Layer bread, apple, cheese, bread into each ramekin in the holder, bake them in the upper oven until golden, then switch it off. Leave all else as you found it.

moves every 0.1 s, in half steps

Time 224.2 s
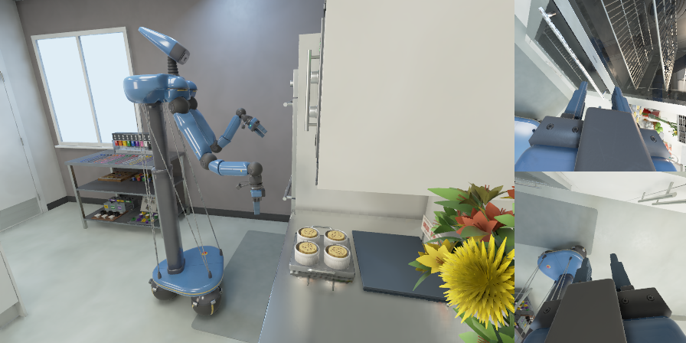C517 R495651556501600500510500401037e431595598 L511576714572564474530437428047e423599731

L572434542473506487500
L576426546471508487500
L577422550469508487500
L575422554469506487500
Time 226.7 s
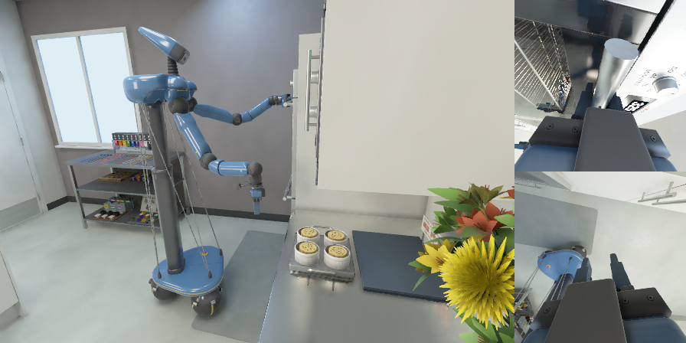C517 R495651556501600500510500401037e431595598 L574519738577500437500400500027e461552754

L451516509500502500500
L420524516500502500500
L395532523
L383540526500502502500
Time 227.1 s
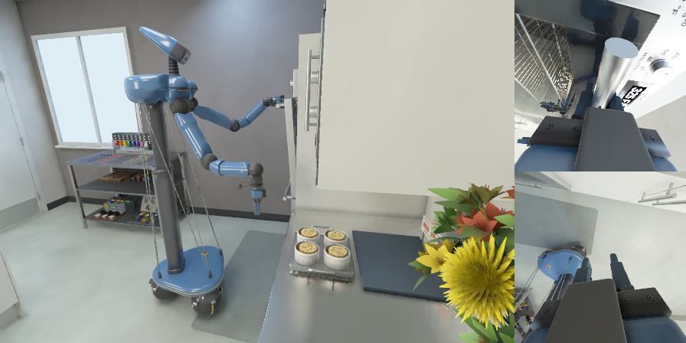C517 R495651556500600500510500401037e432595598 L561521741577498437498400501028e453567756

L382548528
L387552526502502502500
L393558527500502502500
L397562525500502502500
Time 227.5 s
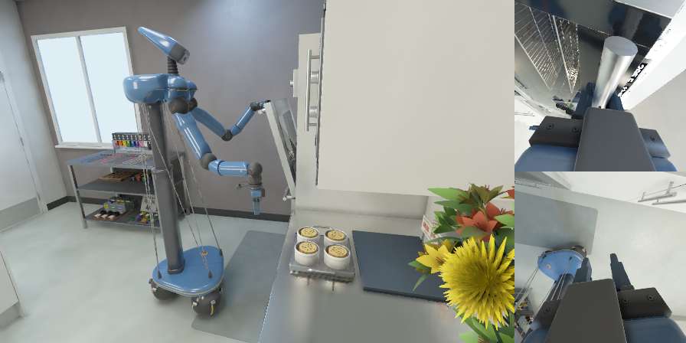C517 R495651556501600500510500401037e431595598 L535530747577496436496400501028e437585758

L399570525
L403574526500500504500
L409580525500500502500
L413584525
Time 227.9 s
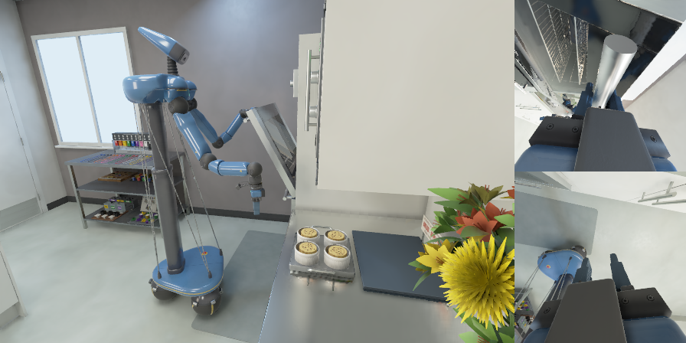C517 R495651556501600500510500401037e431595598 L513543753577494437494400501028e418598757

L417590523
L421592524500500504500
L427598522
L431602521500500504500
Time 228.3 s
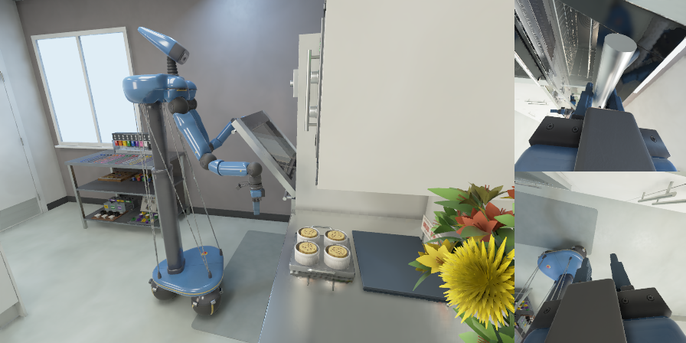C517 R495651556501600500510500401037e431595598 L494560757577493436492400501028e399607750

L435606521
L442610520500502504500
L448612519
L452616519500500504500
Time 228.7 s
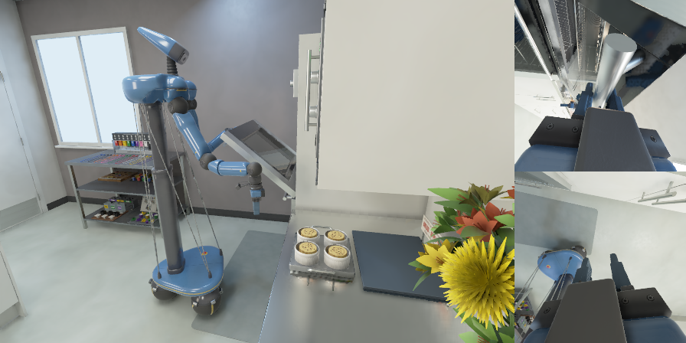C517 R494651556501600500510500401037e431595598 L479581761576492436491400502028e384610741

L458620518
L462622516502498504500
L468622515502498502500
L474624515500500502500
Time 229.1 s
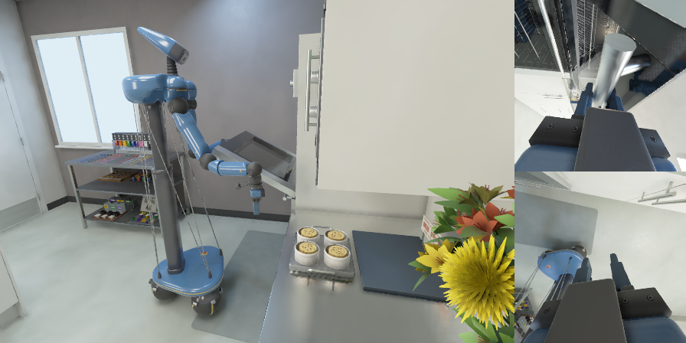C517 R494651556501600500510500401037e431595598 L468605764576490436489401502028e378611735

L480626514
L485626512
L491626511502498502500
L495624510
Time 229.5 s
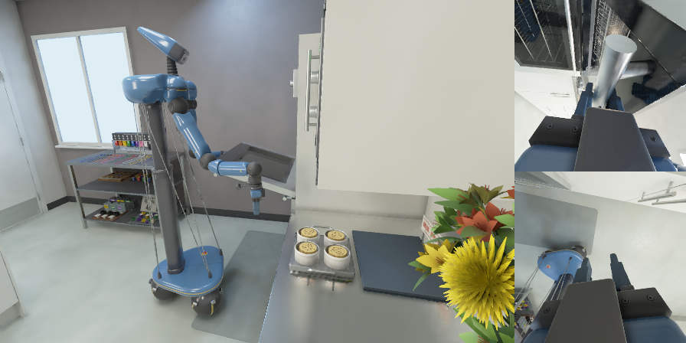C517 R495651556501600500510500401037e431595598 L463631765576489436488401503028e379611737

L501610508
L505592509502500504500
L505570507
L507548507
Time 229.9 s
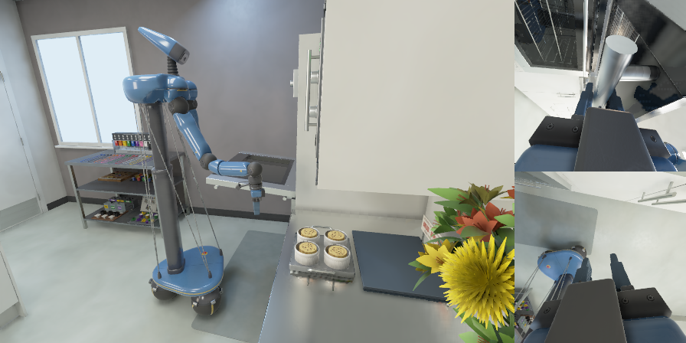C517 R495651556501600500510500401037e431595598 L462650765576488436488401504028e385610746

L507530507
L505520509
L505516509
L505514507502500502500
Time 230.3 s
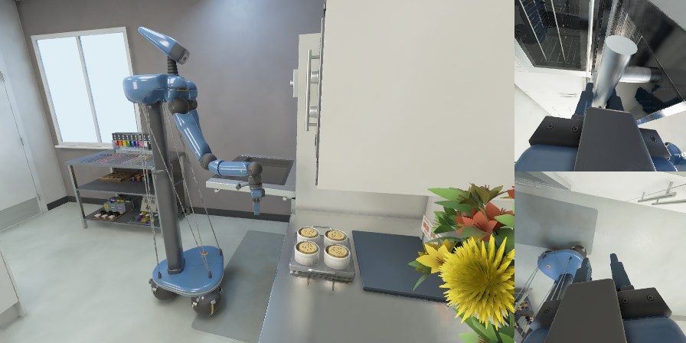C517 R495651556501600500510500401037e431595598 L462655765576489436488401503027e387609750

L505510507
hold
L503502508502498502500
L503500508
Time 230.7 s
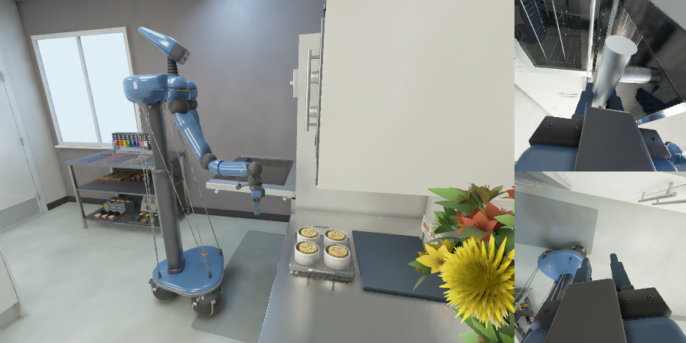C517 R495651556501600500510500401037e431595598 L462657765576488436488401503027e388609751

R506504499
R512502503494498499500
R521500506486496501500
R535496516474494499500
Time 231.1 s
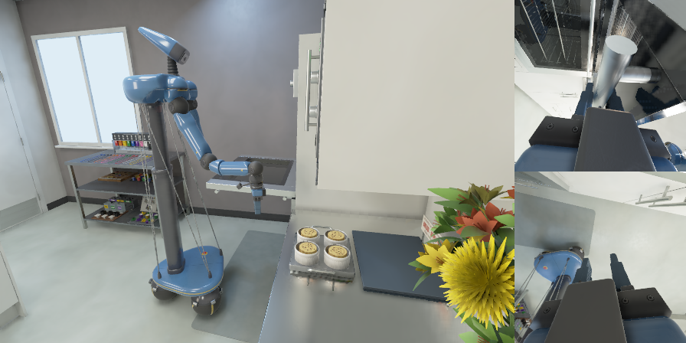C517 R497650557501600495512495401037e432596600 L462657765576488436488401503027e388609751

R546490523462490498500
R553486530454486495500
R559480534452484493500
R560476537453482491500
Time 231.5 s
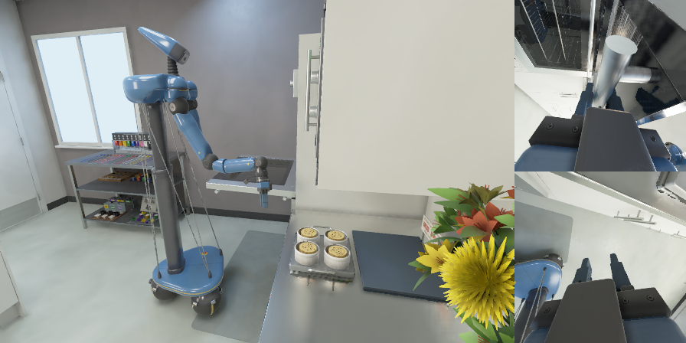C517 R507646563506593464520464409037e432599611 L462657765576489436488401503027e388609751

R560472539453480487500
R558470542455478485500
R555468546456476483500
R553468550456474483500
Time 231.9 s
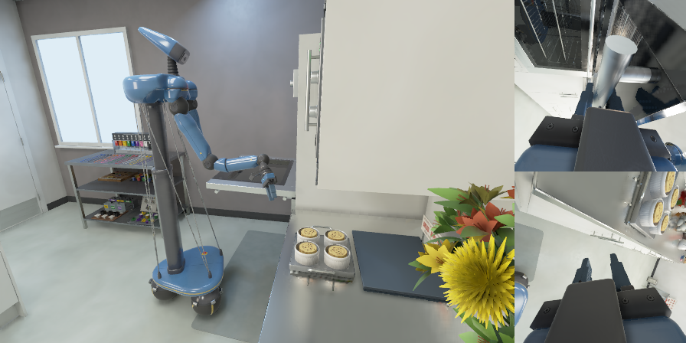C517 R519639573524574437528433431037e429601620 L462657765576489436488401503027e388609751

R551466552458474481500
R548464557462470480500
R548462563462468480500
R545464569464466480500
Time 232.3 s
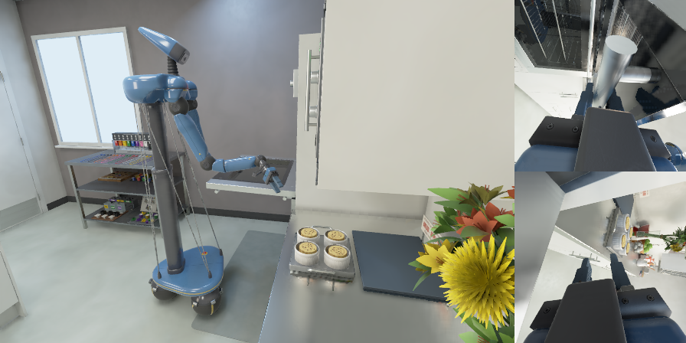C517 R529630585548548426528412461037e423604627 L462657765576489436488401503027e388609751

R544464575468464481500
R545464583470462479500
R547466589474462479500
R550468598478460478500
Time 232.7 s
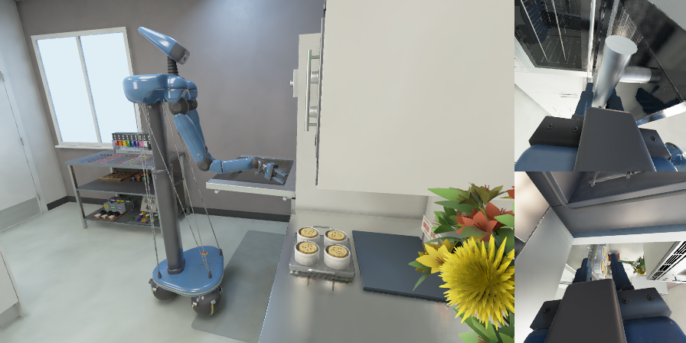C517 R538621603573523435520403489037e418606630 L462657765576489436488401503027e388609751

R555468606484456478500
R561468609490456481500
R567468606496460481500
R581472593502464484500
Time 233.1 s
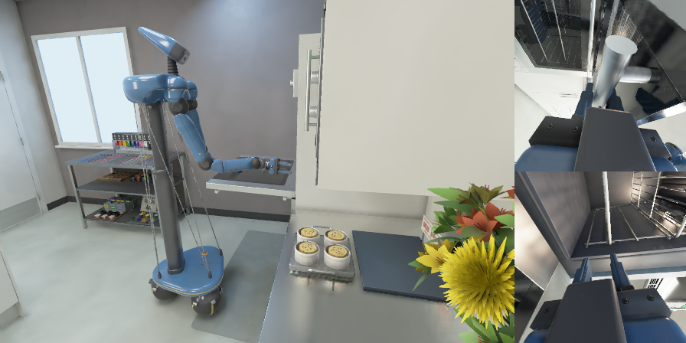C517 R550613627592505460506400502037e421605633 L462657765576489436488401503027e388609751

R595476574503468486500
R601486537503480492500
R596498504502490498500
R578506488
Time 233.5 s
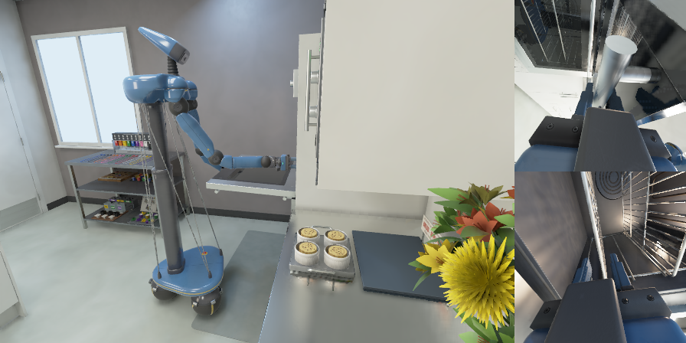C517 R570609637597500476500400500037e438597635 L462657765576489436488401503027e388609751

R556508486
R539508488
R527506493502500500463
R516506498
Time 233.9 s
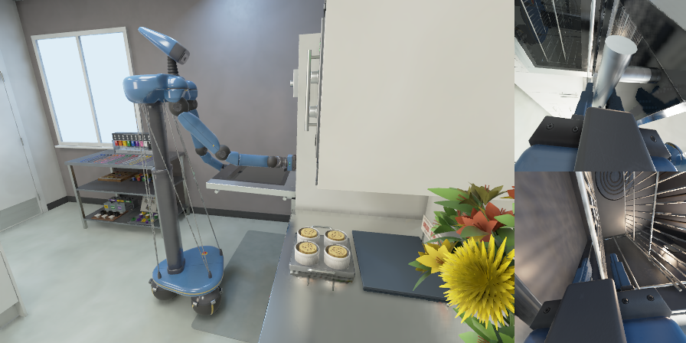C517 R578609634597500476500400499037e446590635 L462657765576489436488401503027e388609751

R510508499
hold
hold
hold
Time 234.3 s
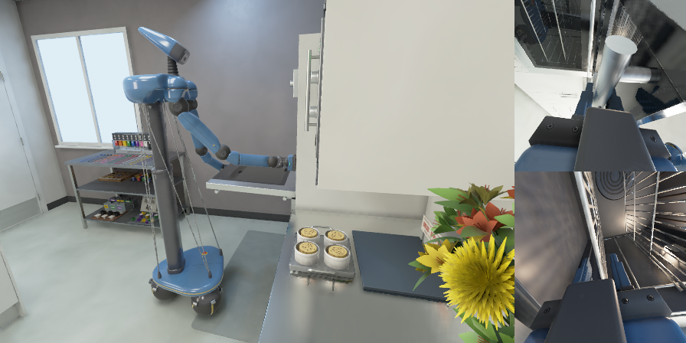C517 R578609634597500476500400499034e447590635 L462657765576489436488401503027e388609751

hold
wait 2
R508510501
hold
hold
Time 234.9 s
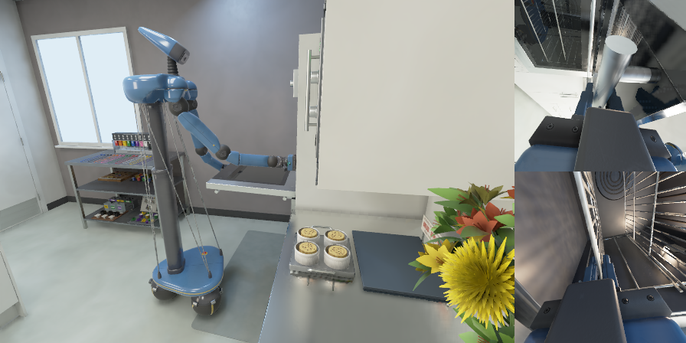C517 R578608634597500476500400500011e447590635 L462657765576489436488401503027e388609751

R498510504
R483510506
R458508514
R434506519 L503498508
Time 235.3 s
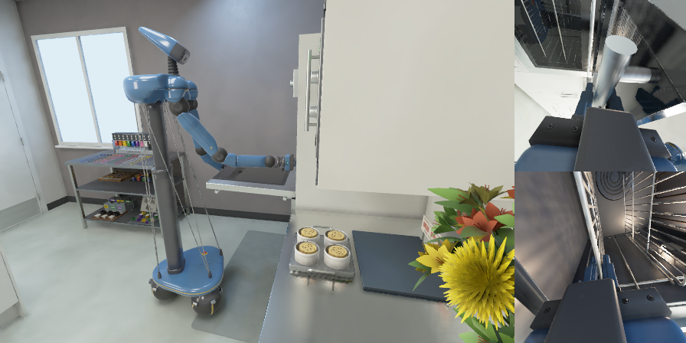C517 R572608636597500476500400500011e441594635 L462657765576489436488401503027e388609751

R413506525
R401506528
R394506529
R394506529
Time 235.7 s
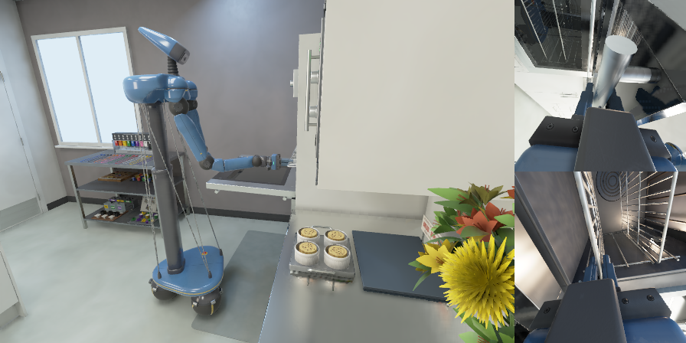C517 R550608641597500476500400500011e421605634 L462657765576489436488401503027e388609751

R394506529
R394506529
R396506529
R401506528
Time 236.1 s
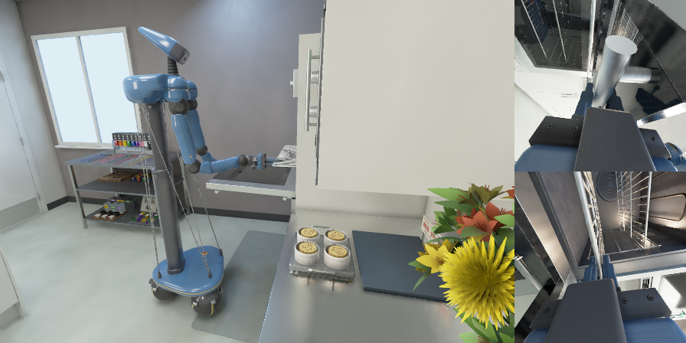C517 R528608646597500476500400500011e400610631 L462657765576489436488401503027e388609751

R417506523
R436506519500500500500
R456506513
R471506511
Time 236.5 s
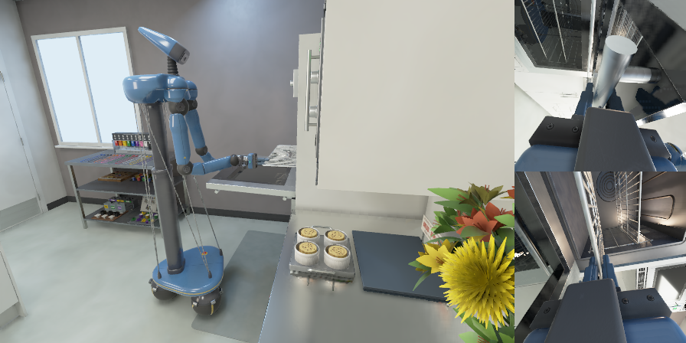C517 R515608650597500476500400500011e389611627 L462657765576489436488401503027e388609751

hold
R495506506
hold
R500506504
R500506504500500500525 L503498508502500500518
hold
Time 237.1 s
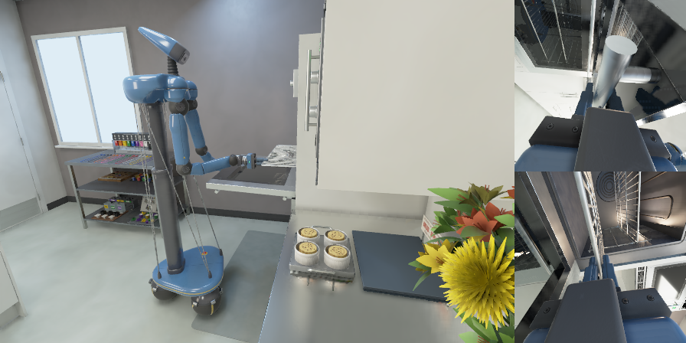C517 R514608650597500476500400500011e387611626 L462657765576489436488401503027e388609751

hold
hold
hold
hold
